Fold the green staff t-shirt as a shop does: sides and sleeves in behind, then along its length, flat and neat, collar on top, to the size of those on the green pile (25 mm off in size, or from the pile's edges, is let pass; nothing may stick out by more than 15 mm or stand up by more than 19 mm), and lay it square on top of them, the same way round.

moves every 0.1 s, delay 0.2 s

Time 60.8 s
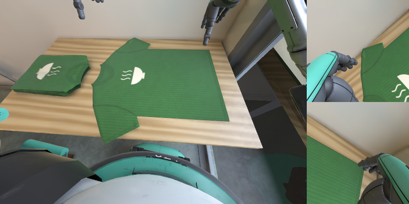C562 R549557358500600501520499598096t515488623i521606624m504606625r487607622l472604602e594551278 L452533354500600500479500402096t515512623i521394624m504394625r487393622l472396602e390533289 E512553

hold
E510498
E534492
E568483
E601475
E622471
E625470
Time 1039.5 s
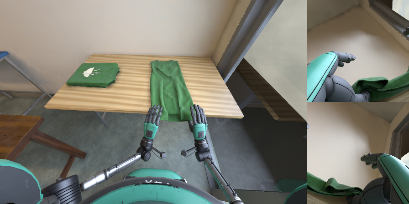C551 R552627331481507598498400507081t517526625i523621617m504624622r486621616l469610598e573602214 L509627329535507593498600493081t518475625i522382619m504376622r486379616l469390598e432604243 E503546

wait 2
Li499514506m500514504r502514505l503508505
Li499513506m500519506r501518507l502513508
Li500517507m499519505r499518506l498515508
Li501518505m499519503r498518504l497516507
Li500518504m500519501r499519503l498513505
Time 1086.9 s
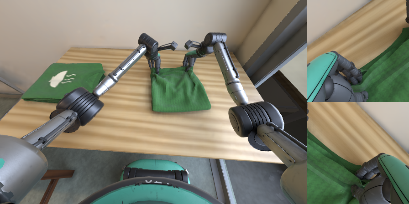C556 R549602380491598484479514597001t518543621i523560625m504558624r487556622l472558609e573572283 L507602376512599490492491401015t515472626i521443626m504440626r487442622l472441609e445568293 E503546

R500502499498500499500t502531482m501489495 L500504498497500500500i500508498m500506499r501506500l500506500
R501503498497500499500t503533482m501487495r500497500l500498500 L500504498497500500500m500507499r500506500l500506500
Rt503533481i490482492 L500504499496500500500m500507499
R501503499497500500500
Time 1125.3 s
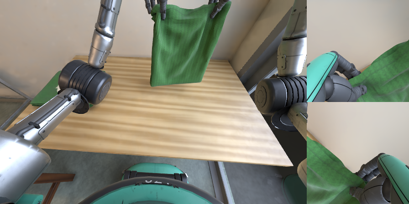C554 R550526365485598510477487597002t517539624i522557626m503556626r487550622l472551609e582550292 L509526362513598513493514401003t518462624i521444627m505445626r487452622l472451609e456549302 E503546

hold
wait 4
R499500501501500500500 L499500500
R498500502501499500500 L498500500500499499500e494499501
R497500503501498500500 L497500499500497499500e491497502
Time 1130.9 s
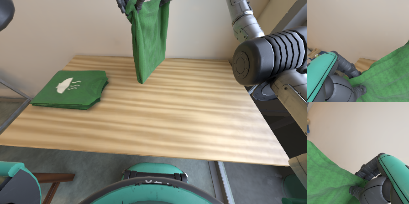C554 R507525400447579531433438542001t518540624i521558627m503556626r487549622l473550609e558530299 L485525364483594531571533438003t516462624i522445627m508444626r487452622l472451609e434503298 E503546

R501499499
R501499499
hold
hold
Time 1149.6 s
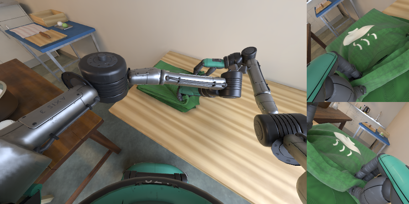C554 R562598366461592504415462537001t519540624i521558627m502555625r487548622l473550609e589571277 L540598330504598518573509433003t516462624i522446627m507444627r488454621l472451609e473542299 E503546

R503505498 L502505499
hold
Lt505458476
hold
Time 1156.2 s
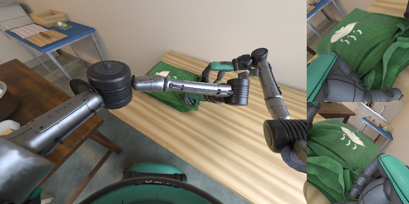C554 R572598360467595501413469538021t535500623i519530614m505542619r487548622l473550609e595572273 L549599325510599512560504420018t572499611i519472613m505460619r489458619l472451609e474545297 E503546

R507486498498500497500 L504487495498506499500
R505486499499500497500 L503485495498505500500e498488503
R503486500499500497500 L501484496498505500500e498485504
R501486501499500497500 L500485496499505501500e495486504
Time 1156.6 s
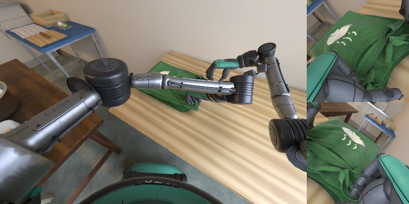C554 R576594359472596499412474539021t535500623i519530614m505542619r487548622l473550609e597569273 L551595323512599509553501415018t572499611i519472613m505460619r489458619l472451609e473542298 E503546

R500487502498499497500 L498486497499504501500
R500487502498499497500 L498486497499504501500
R500487502499499497500 L497485497499504501500
R501487502499499497500 L497486497500504501500
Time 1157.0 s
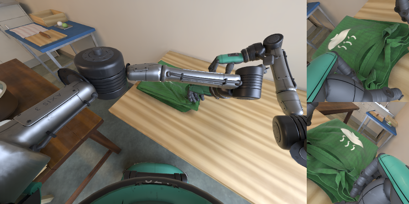C554 R577588359476597497410479539021t535500623i519530614m505542619r487548622l473550609e597566275 L550589321511599506548500412018t572499611i519472613m505460619r489458619l472451609e471538300 E503546

R501487502499499497500 L497487497500503501500
R501488503499499498500 L498488498500503500500e496489502
R500489502499499498500 L497488498500503500500e496487502
R500490502 L497489498499502501500
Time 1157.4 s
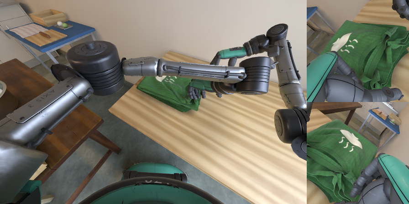C554 R577583360480598495409483538021t535500623i519530614m505542619r487548622l473550609e597562278 L549583320510599505543500410018t572499611i519472613m505460619r489458619l472451609e469535300 E503546

R501491502500499498500 L497490498499502501500
R501493502 L497491499e497491501
R501495501500499499500 L498493499500501500500e498490501
R500497500
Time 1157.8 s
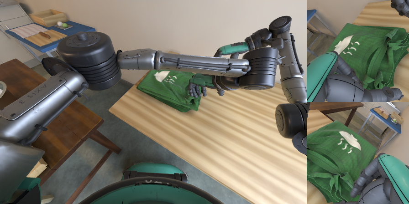C554 R578579361482598494408486537021t535500623i519530614m505542619r487548622l473550609e597559280 L548580319510599504540500408018t572499611i519472613m505460619r489458619l472451609e468531301 E503546

hold
hold
L499500501t497500502i500498501m500497501r500498501l500499500
L496500504500499500500t466493512i502470511m499466506r498469503l498478501
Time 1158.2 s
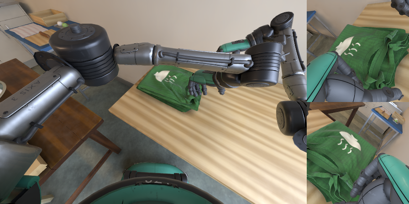C554 R578578361483598494408486536021t535500623i519530614m505542619r487548622l473550609e597559280 L548578319510599504540500408018t572499611i519472613m505460619r489458619l472451609e468529301 E503546

L492500509500498500500t448486513i502452512r498465503l500470500
L489500512499498500500m499474504r499472501
L487500514499498500500t477491502i500476502m499488501r501488499
L486499516499497500500t492496500r501496499l501496499
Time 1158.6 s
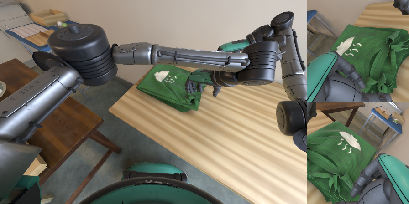C554 R578578361483598494408486536021t535500623i519530614m505542619r487548622l473550609e597559280 L546578321510599504541500409042t532491624i521437625m504430625r487429622l471428610e465529302 E503546

L485499517499496500500t494498500
L484500519499496500500
L483500520499496500500
L482500521499495500500
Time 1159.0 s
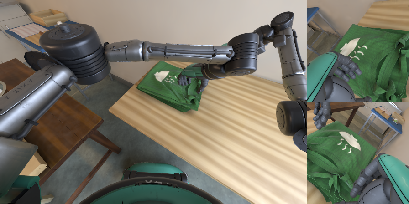C554 R578578361483598494408486536021t535500623i519530614m505542619r487548622l473550609e597559280 L540578328510600503545498411047t516484625i521423626m504423625r488422621l472420609e460530303 E503546

L482499522499495500500
L481499523499495500500e489497502
L480499524499494500500e488496501
L480500524499494499500
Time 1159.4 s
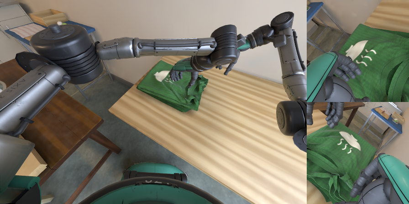C554 R578578361483598494408486536021t535500623i519530614m505542619r487548622l473550609e597559280 L533578337509600502551497414046t515484625i521423626m504423625r488422621l473420609e455530304 E503546

L480500524499494499500
L480501524499494500500
L480500525499493500500
L480501525499493499500
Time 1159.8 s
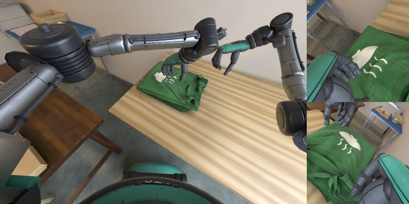C554 R578578361483598494408486536021t535500623i519530614m505542619r487548622l473550609e597559280 L525579347510599501558495419046t515484625i521423626m504423625r488422621l473420609e451530305 E503546

L479501526499492499500
L479503526499492499500
L480504525498492500500
L481505524498492500500
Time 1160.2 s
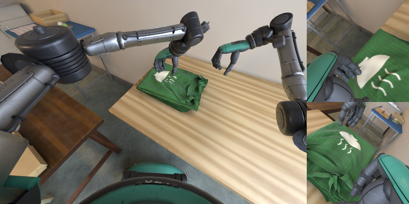C554 R578578361483598494408486536021t535500623i519530614m505542619r487548622l473550609e597559280 L516579358511599500566493425046t515484625i521423626m504422625r488422621l473420609e449531305 E503546

L482505523499492499500e503499501
L483506522500492499500
L484506521500493500500
L485507519500494500500
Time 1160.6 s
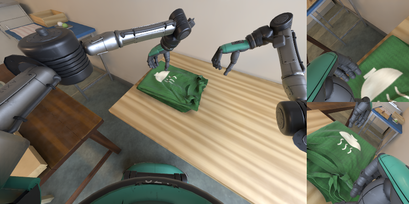C554 R578578361483598494408486536021t535500623i519530614m505542619r487548622l473550609e597559280 L509581368512599499574490434046t515484625i521423626m504422625r488422621l473420609e450531305 E503546

L486508517500495500500
L488509515500495500500
L490511514500496500500
L491513512500497500500
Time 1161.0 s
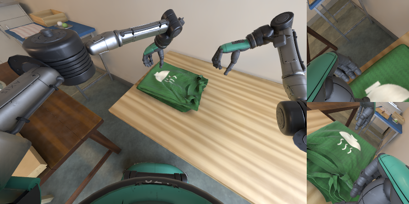C554 R578578361483598494408486536021t535500623i519530614m505542619r487548622l473550609e597559280 L503584375512599499579490440046t515484625i521423626m504422625r488422621l473420609e452533304 E503546

L492514510501497500500
L493514508
L494513507500498500500
L496508504500499500500
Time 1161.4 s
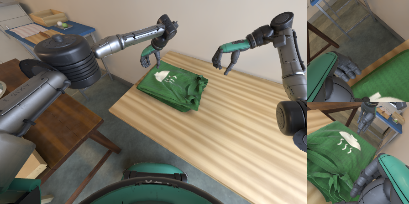C554 R578578361483598494408486536021t535500623i519530614m505542619r487548622l473550609e597559280 L500590380513599500582490444046t515484625i521423626m504422625r488422621l473420609e455536304 E503546

hold
L500500500
hold
hold
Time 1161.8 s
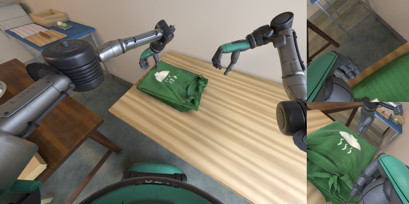C554 R578578361483598494408486536021t535500623i519530614m505542619r487548622l473550609e597559280 L498593382513599500583490445046t515484625i521423626m504422625r488422621l473420609e456537304 E503546

L500501500
L500503500
L500506499
L500507499501500501500
L500507500
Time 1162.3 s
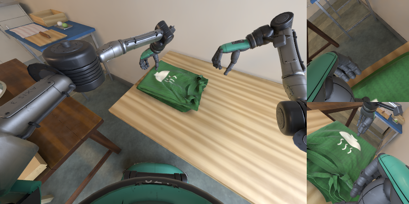C554 R578578361483598494408486536021t535500623i519530614m505542619r487548622l473550609e597559280 L498594382512599500583490445046t515484625i521423626m504422625r488422621l473420609e456537304 E503546

L500507500
L500508500
L500508500500500501500
L500507500
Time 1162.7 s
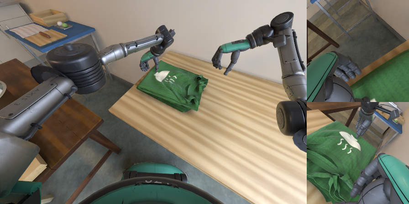C554 R578578361483598494408486536021t535500623i519530614m505542619r487548622l473550609e597559280 L498597382512599501583491445046t515484625i521423626m504422625r488422621l473420609e457539303 E503546

L499507500
L499506500501500500500
L500505499
hold
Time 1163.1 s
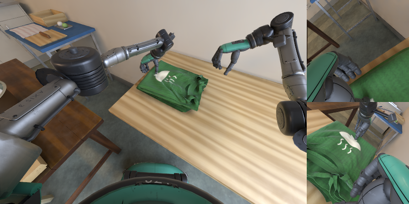C554 R578578361483598494408486536021t535500623i519530614m505542619r487548622l473550609e597559280 L498600382511599501583492445046t515484625i521423626m504422625r488422621l473420609e457540303 E503546

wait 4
L499499500
hold
hold
hold
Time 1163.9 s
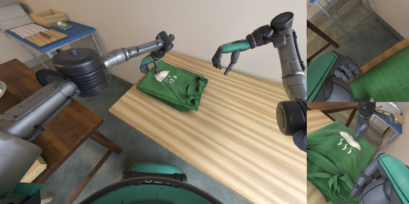C554 R578578361483598494408486536021t535500623i519530614m505542619r487548622l473550609e597559280 L498601382511599502583492445046t515484625i521423626m504422625r488422621l473420609e457541303 E503546

Lt500494500i500505500m500505500r500505500l500506500
hold
L499499500t500494500i500505500m500505500r500505500l500506500
Lt500495500i500506500m500505500r500505500l500505500
Lt500495500i500506500m500505500r500505500l500505500
L500500500t500495500i500506500m500505500r500505500l500505500
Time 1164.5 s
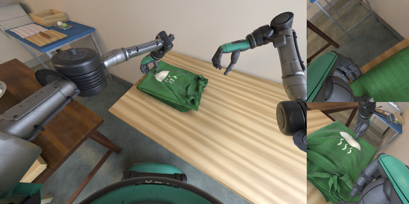C554 R578578361483598494408486536021t535500623i519530614m505542619r487548622l473550609e597559280 L498601382511599502583492445035t515478625i521428626m504428625r488427621l472427609e457541303 E503546

Lt500495500i500506500m500505500r500505500l500505500
Lt500495500i500506500m500505500r500505500l500505500
Lt500495500i500506500m500505500r500505500l500505500
Lt500495500i500506500m500505500r500505500l500505500
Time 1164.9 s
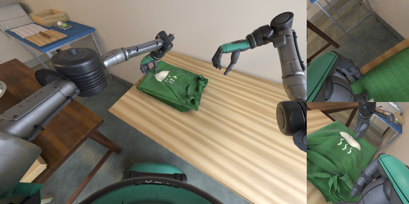C554 R578578361483598494408486536021t535500623i519530614m505542619r487548622l473550609e597559280 L498601382511599502583492445023t515473625i521436626m504434625r488434621l472433609e457541303 E503546

Lt500494500i500506500m500505500r500505500l500505500
Lt500494500i500506500m500505500r500505500l500505500
Lt500494500i500507500m500505500r500505500l500505500
Lt500493499i500507499m500505500r500505500l500505500
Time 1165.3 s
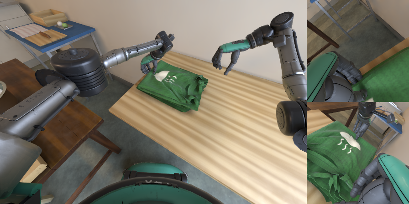C554 R578578361483598494408486536021t535500623i519530614m505542619r487548622l473550609e597559280 L498601382511599502583492445011t515467625i521443626m504440625r488440621l472439609e457541303 E503546

Lt500492499i500508498m500506500r500505500l500505500
Lt500492499i500507498m500506500r500505500l500505500
Lt500496499i500503499m500506500r500505500l500505500
Lm500507499r500505500l501505500
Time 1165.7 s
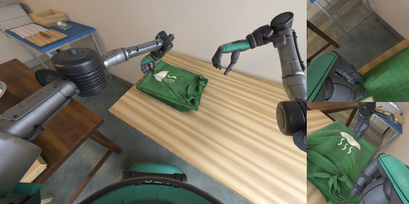C554 R578578361483598494408486536021t535500623i519530614m505542619r487548622l473550609e597559280 L498601382511599502583492445003t515465626i521447626m504446626r488446622l472445609e457541303 E503546

Lt500487497i499507498m500503498r500505500
Lt501481495i499509497m501503498
Lt501477493i499512496m501503497
hold
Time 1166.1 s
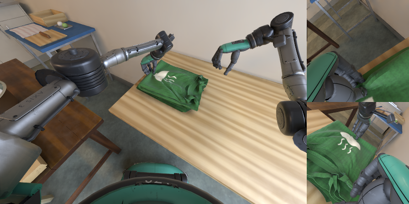C554 R578578361483598494408486536021t535500623i519530614m505542619r487548622l473550609e597559280 L498601382511599502583492445002t515465626i521447626m503450626r488452622l473451609e457541303 E503546

hold
hold
L499500500
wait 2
L499500500
hold
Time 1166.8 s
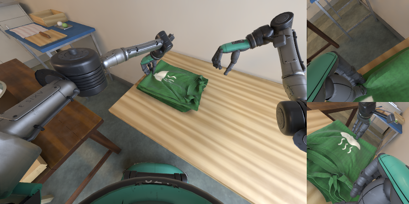C554 R578578361483598494408486536021t535500623i519530614m505542619r487548622l473550609e597559280 L498601382511599502583492445000t515463626i522447626m504449626r488453622l473451609e457541303 E503546

L499499501
hold
hold
L499500500
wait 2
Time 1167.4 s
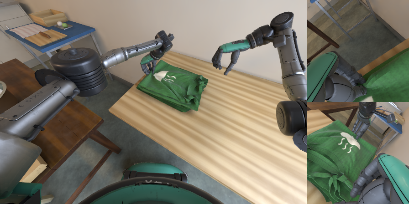C554 R578578361483598494408486536021t535500623i519530614m505542619r487548622l473550609e597559280 L497601382511599502583492445000t515463626i522448626m504449626r488453622l473451609e457541303 E503546

L499500501
hold
L499500500
L499500500
hold
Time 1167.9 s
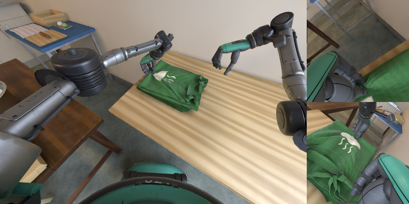C554 R578578361483598494408486536021t535500623i519530614m505542619r487548622l473550609e597559280 L497601383511599502583492445000t515463626i522448626m504449626r488453622l473451609e457541303 E503546

hold
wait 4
L498499501
L497498502
L496498502
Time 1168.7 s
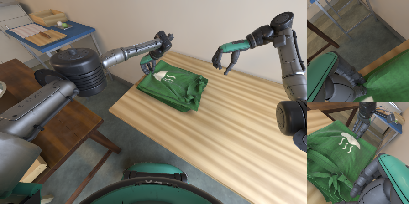C554 R578578361483598494408486536021t535500623i519530614m505542619r487548622l473550609e597559280 L497601383511599502583492445000t515463626i522448626m504449626r488453622l473451609e456541303 E503546

L497498502
L496498503
L495498504
L495499504
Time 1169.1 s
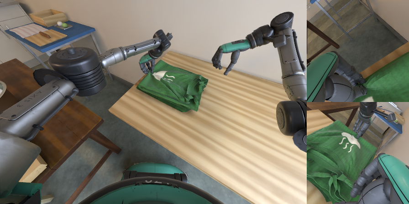C554 R578578361483598494408486536021t535500623i519530614m505542619r487548622l473550609e597559280 L495600384511599501583492445000t515464626i522448626m504449626r488453622l473451609e456540303 E503546

L495500504
L495500503
L494499503
L494499504
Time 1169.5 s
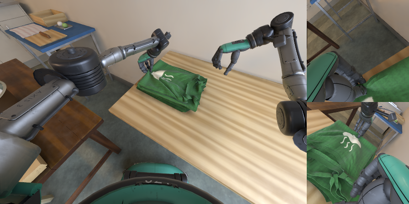C554 R578578361483598494408486536021t535500623i519530614m505542619r487548622l473550609e597559280 L493600385511599501583492445000t515464626i522448626m504449626r488453622l473451609e456540303 E503546

L495499504
L496500503
L496500503
L496500503
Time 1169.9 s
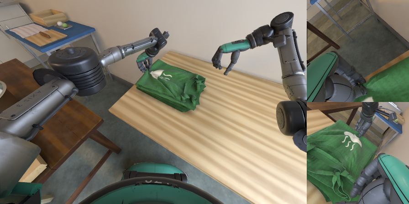C554 R578578361483598494408486536021t535500623i519530614m505542619r487548622l473550609e597559280 L491600387511599501583492445000t515464626i522448626m504449626r488453622l473451609e456540303 E503546

L497500502
hold
hold
hold
